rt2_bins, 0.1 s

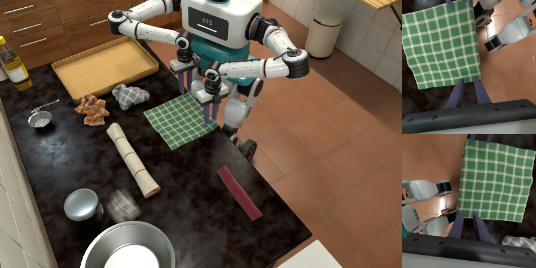R 285 -25 817, 7 4 -100, 91 -41 5, 27. L 374 173 816, 4 -2 -100, -91 40 -4, 29. Base. Camera 1216 708 1897, -53 -37 -77, -57 82 0

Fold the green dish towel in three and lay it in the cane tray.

0 141 122 129 126 131 128 201 141 123 129 129 131 128 196 128 128 128
